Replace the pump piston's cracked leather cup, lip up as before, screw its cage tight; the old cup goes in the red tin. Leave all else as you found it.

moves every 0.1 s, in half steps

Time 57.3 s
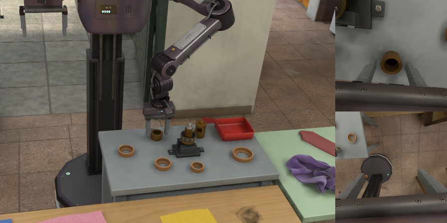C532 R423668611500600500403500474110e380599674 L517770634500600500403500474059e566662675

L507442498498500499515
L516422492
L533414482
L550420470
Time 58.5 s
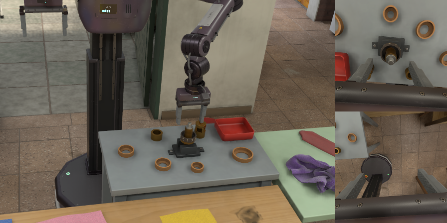C532 R423668611500600500403500474110e380599674 L545745615500600500403500474074e571649680

L500564503e486528485
L500554503
L499538502
L499526504
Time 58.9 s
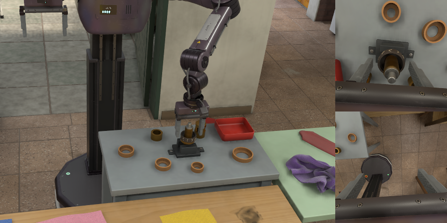C532 R423668611500600500403500474110e380599674 L545757615500600500403500474074e569654677

L500514503
hold
hold
L499498504500500500479
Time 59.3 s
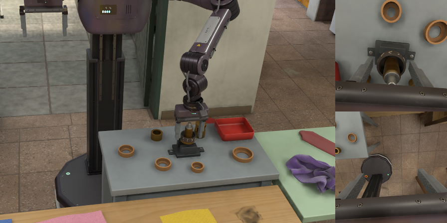C532 R423668611500600500403500474110e380599674 L545759615500600500403500474074e569655677

hold
hold
hold
hold
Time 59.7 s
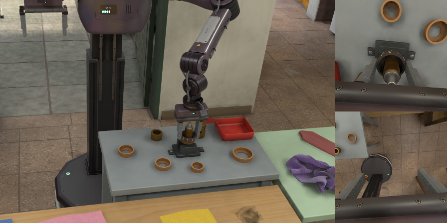C532 R423668611500600500403500474110e380599674 L545759615500600500403500474056e569655677

hold
hold
L499500502500500500496
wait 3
L500480503
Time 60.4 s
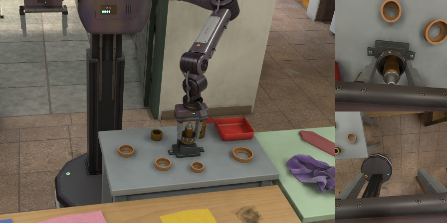C532 R423668611500600500403500474110e380599674 L545759615500600500403500474056e569655677

L500458503
L500446503
L500444503
L500444503
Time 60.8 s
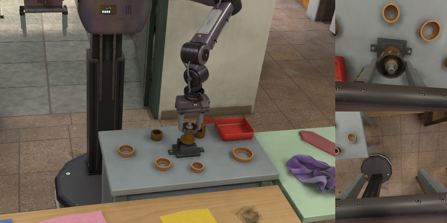C532 R423668611500600500403500474110e380599674 L545749615500600500403500475056e571650679

L505446506
L521456518
L542470534
L564496552
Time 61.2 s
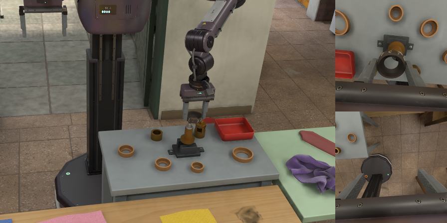C532 R422668611500600500403500474110e380599674 L550739618500600500403500475056e575646685

L578520560
L581536565e544510558
L580540564
L578540560
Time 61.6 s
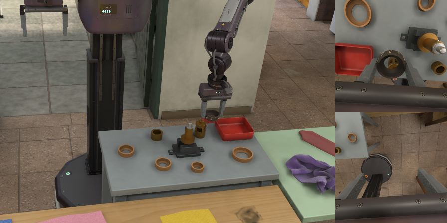C532 R423668611500600500403500474110e380599674 L568746632500600500403500474056e586648698

L576540561
L575540560
L572538558
L560536547e516524539
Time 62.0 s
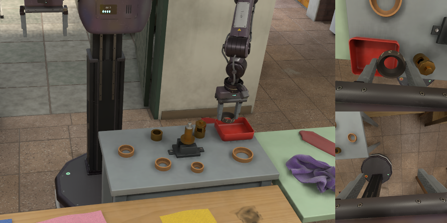C532 R423668611500600500403500474110e380599674 L585755645500600500403500475056e592652711

L545534536e509524524
L528530523
L513522512
L502510507
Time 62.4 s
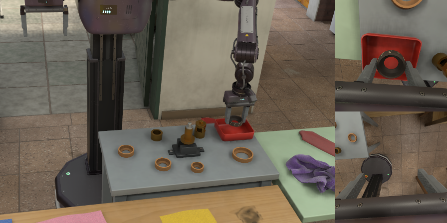C532 R423668611500600500403500474110e380599674 L592762650500600500403500475056e594656715

hold
L496498502
hold
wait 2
L497498500
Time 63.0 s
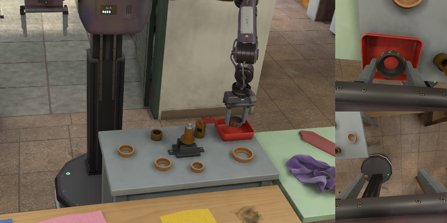C532 R423668611500600500403500474110e380599674 L592763650500600500403500474056e594656715

L494496501
hold
hold
hold
L502516501
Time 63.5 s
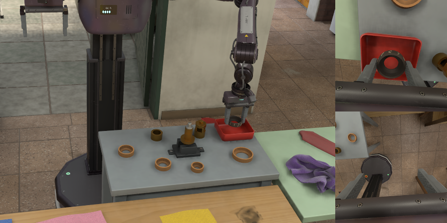C532 R423668611500600500403500474110e380599674 L592762650500600500403500474056e594656715

L504532501
L503538502
Re506498495 L500536500e497526488
L499528502
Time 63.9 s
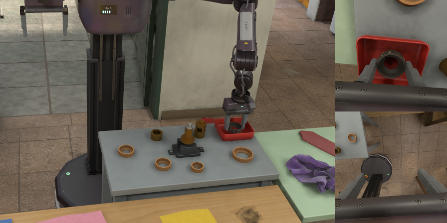C532 R423668611500600500403500474110e380599674 L593771650500600500403500474056e593660713

L498520503
L499508502
hold
hold
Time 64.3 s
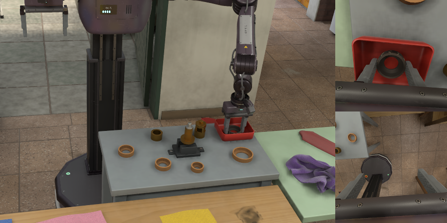C532 R423668611500600500403500474110e380599674 L593774650500600500403500474056e593662712

L497498500500498500510
hold
hold
hold
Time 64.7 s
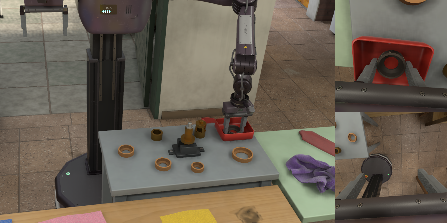C532 R423668611500600500403500474110e380599674 L593774650500600500404500474060e593662712

hold
hold
L498494503
L498476503
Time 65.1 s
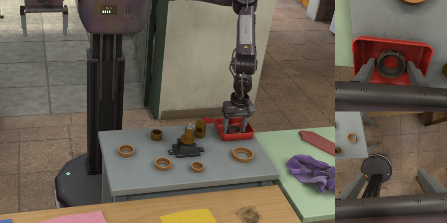C532 R423668611500600500403500474110e380599674 L592773650500600500404500474066e593662712

L499452502
L499426502
L496406502500502500513
L482404494
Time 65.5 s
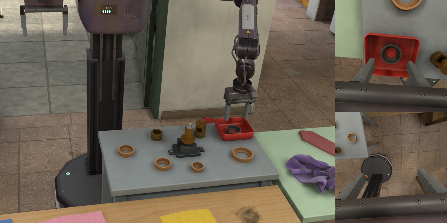C532 R423668611500600500403500474110e380599674 L592755650500600499403500474066e594657718

L462414487
L436438475e491476471
L415464464e485482449
L405484460e479488437
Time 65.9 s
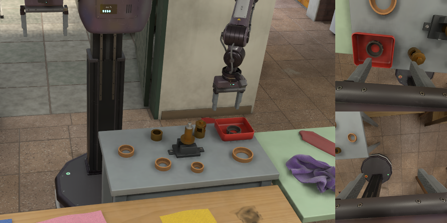C532 R423668611500600500403500474110e380599674 L577744643500600500403500474079e593652714

L403494460e474496431
L401498459e471494431
L401500462e463486428
L403498460e454484424
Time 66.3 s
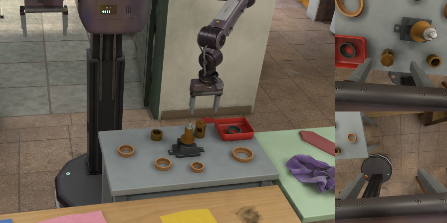C532 R423668611500600500403500474110e380599674 L555744634500600500403500474079e586650699

L404496459e450490426
L404498461e448498432
L403500460e443502433
L404498459
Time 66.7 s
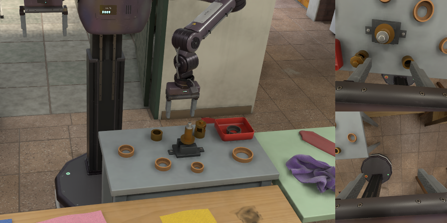C532 R423668611500600500403500474110e380599674 L537744626500600500403500474079e575649684

L403498460e428494437
L403500463e418488439
L405496460
L405498460
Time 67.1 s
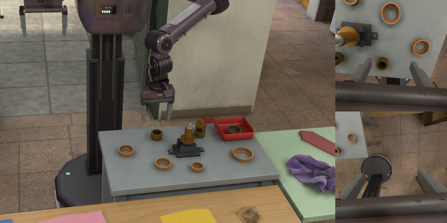C532 R423668611500600500403500474110e380599674 L512744615500600500403500474079e558647670

L406504463
L410516463
L418534467
L444558478
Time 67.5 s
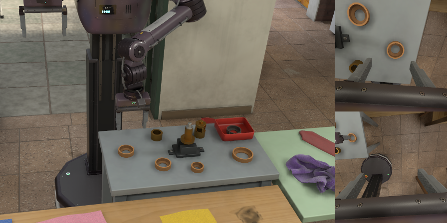C532 R422668611500600500403500474110e380599674 L492750607500600500403500474079e538653662

L471574489
L491574496
L502562501
L505544504
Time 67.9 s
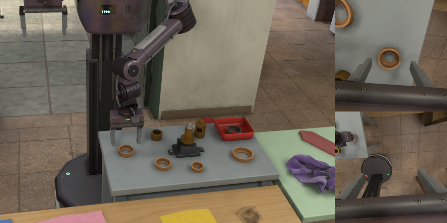C532 R423668611500600500403500474110e380599674 L490765605500600500403500474079e530663660

L502530504
L499514504
L500502503
hold
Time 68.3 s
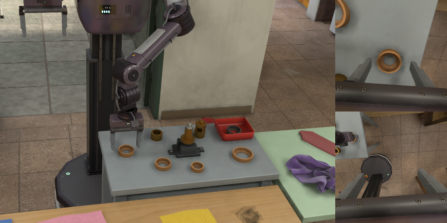C532 R422668611500600500403500474110e380599674 L490768605500600500403500475079e529665660

hold
hold
hold
L502498504
L504498505
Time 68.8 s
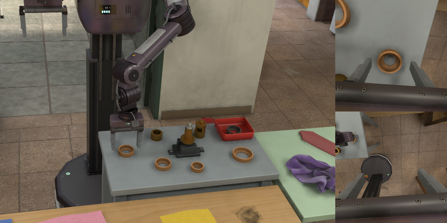C532 R423668611500600500403500474110e380599674 L490768605500600500403500474079e529665660

hold
hold
L502498504
hold
L502506507
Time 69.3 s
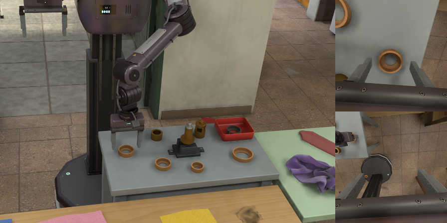C532 R423668611500600500403500474110e380599674 L491768606500600500403500474079e530665660

L503520510
L502528511500500500485
L501526508
L502516504
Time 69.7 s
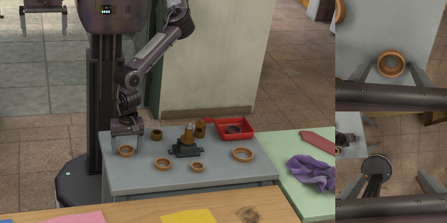C532 R423668611500600500403500474110e380599674 L491773607500600500403500474079e529669661

hold
hold
L502498504500500500483
hold
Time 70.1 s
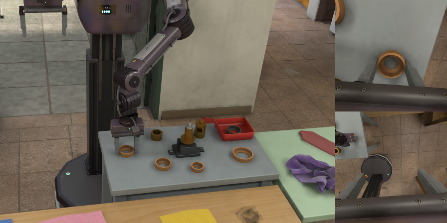C532 R423668611500600500403500474110e380599674 L491774607500600500403500474055e529669661

hold
hold
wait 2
L500480503
L505456504
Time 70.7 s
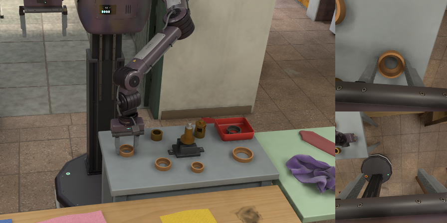C532 R423668611500600500403500474110e380599674 L491773607500600500403500475053e530668661

L518434506
L534422508
L554426510
L569436514
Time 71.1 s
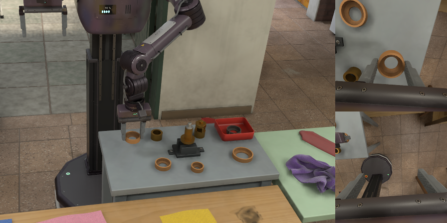C532 R422668611500600500403500474110e380599674 L498757608500600500403500474053e540658662

L583448516
L588456515
L590460517
L588460515
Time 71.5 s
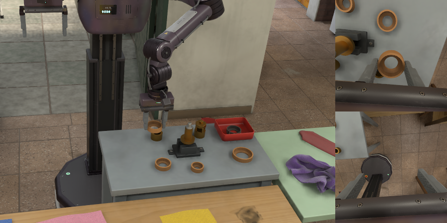C532 R423668611500600500403500474110e380599674 L517747611500600500403500474053e556651669

L588460515
L588462515
L584472515
L577484514e530486527
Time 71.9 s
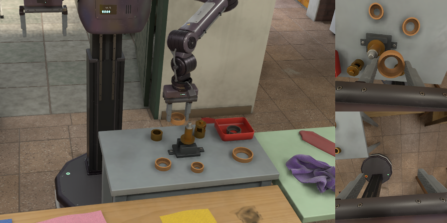C532 R423668611500600500403500474110e380599674 L536739614500600500403500474053e567646677

L559504511
L537522507
L518528506
L505522504
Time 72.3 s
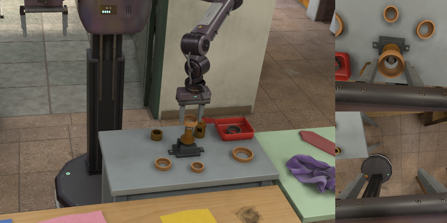C532 R423668611500600500403500474110e380599674 L545742615500600500403500475053e571647680

L499512502
L499502502
hold
hold
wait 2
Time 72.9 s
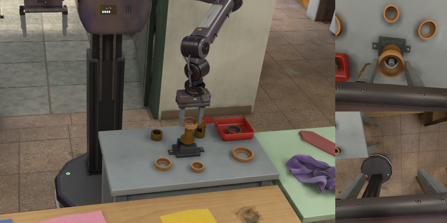C532 R423668611500600500403500474110e380599674 L545745615500600500403500474053e571648680

L499498502
hold
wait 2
L500506503
L499512504
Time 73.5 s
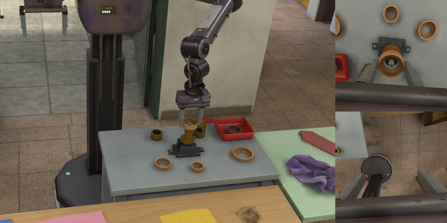C532 R423668611500600500403500474110e380599674 L545746615500600500403500474053e571648680

L499512504
L499508502
L499506502
hold
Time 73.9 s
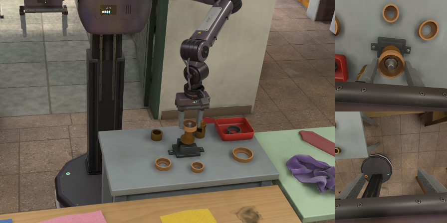C532 R423668611500600500403500474110e380599674 L545747615500600500403500474053e570649679

L500502503
L502504504
L502506504
hold
L500508503
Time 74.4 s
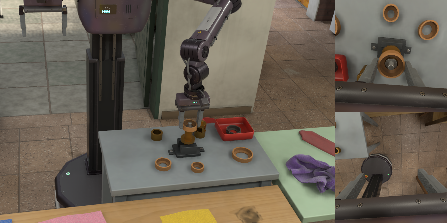C532 R423668611500600500403500474110e380599674 L545748615500600500403500474053e570649679

hold
hold
hold
hold
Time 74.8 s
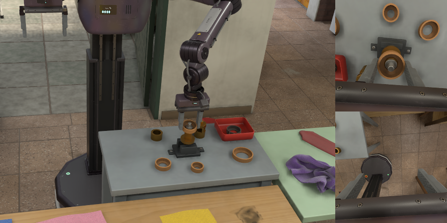C532 R423668611500600500403500474110e380599674 L545749615500600500403500474053e570650679

L500496503
hold
L499494504
hold
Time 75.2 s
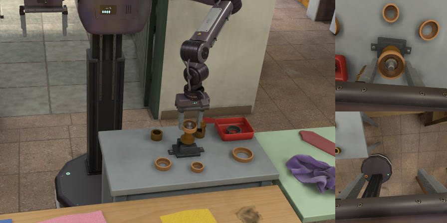C532 R423668611500600500403500474110e380599674 L545748615500600500403500474054e571650679

L502498504500500500497
L502500504500500500506
hold
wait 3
L499498504
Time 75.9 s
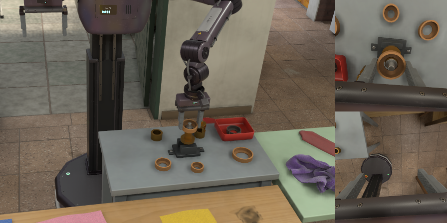C532 R423668611500600500403500474110e380599674 L545748615500600500403500474055e571650679

L498496503498500499500
L498498503494500498500
L499500504491500498500
L500502503491500498500
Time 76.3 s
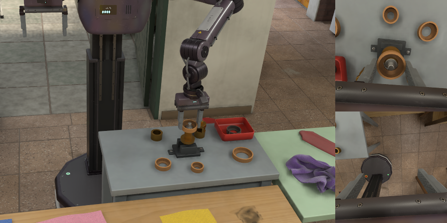C532 R423668611500600500403500474110e380599674 L545748615501600495403500474055e572650681

L500504503491500498500
L500502503494500498500
hold
hold
hold
